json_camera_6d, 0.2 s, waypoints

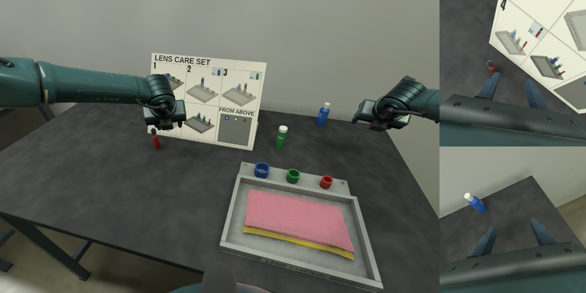R 474 -73 648, 31 16 94, 88 31 -35, 71. L -162 -70 656, -12 25 96, 98 -14 16, 54. Base. Head 0 41. Camera 499, 0 -75 -66
{"right": {"position": [0.474, -0.073, 0.648], "rotation": [0.348, -0.936, 0.048, 0.884, 0.311, -0.349], "gripper": 0.071}, "left": {"position": [-0.162, -0.070, 0.656], "rotation": [-0.175, -0.958, 0.229, 0.977, -0.141, 0.158], "gripper": 0.054}, "base": [0.000, 0.000, 0.000], "head": [-0.001, 0.716]}

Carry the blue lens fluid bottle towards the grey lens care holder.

{"right": {"position": [0.475, -0.073, 0.648], "rotation": [0.348, -0.936, 0.048, 0.884, 0.311, -0.348], "gripper": 0.071}, "left": {"position": [-0.162, -0.069, 0.656], "rotation": [-0.174, -0.958, 0.229, 0.977, -0.140, 0.159], "gripper": 0.054}, "base": [0.004, -0.014, 0.035], "head": [-0.001, 0.715]}
